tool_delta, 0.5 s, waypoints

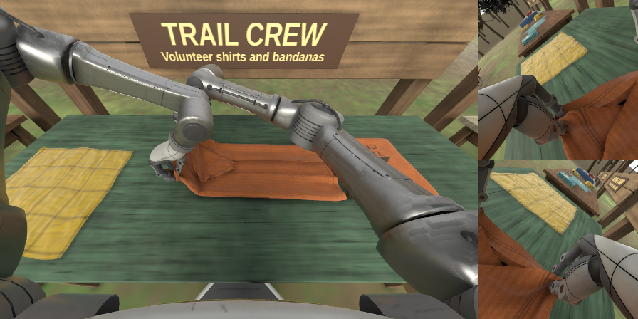R -200 415 513, 0 100 0, -100 0 0, 0, tips 17 42 133, 25 57 136, 2 53 135, -12 50 131. L -206 415 318, 0 100 0, 100 0 0, 0, tips 17 -41 134, 26 -56 136, 2 -54 136, -11 -50 131. Base. Head 0 48. Camera 1319, 0 75 67, 100 0 0

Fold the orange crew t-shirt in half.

R501463463500500500500t505536481i495478489m503488493r500501501 L500537464499500500500t505462481i494522489m503513493r500499500 B500500500 E499500
